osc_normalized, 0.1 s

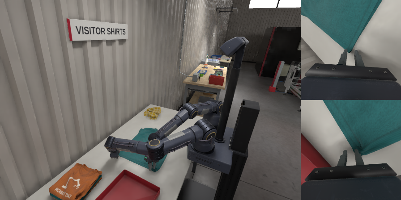R 331 366 32, 0 8 -100, -41 -91 -8, 23. L 611 379 36, 18 -50 -85, -36 77 -53, 22. Base. Camera -26 1124 889, 42 -82 -39, -88 -47 4

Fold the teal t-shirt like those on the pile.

[0.003, 0.003, 0.053, -0.023, 0.000, -0.007, 0.58, 0.004, 0.001, 0.034, 0.031, 0.016, 0.013, 0.60, 0.000, 0.000, 0.000]
